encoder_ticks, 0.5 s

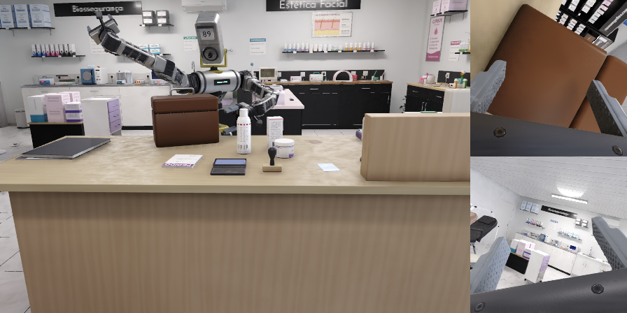R joints 114 44 59 36 -28 96 30, 98 -663 1460, -89 19 42, 40 78 48, 91. L joints 73 -7 -86 55 -27 26 -158, 486 -286 1029, 3 -99 -15, 26 -14 96, 90. Torso joints 421. Camera 1740 -1332 1305, -73 63 -26, 66 75 -2
3340,2543,2717,2454,1724,3144,2390,91,2880,1966,1067,2676,1741,2341,248,90,421

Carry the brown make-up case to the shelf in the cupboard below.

3055,2698,2436,2448,1564,3112,2325,91,2879,1966,1068,2676,1741,2341,247,90,421
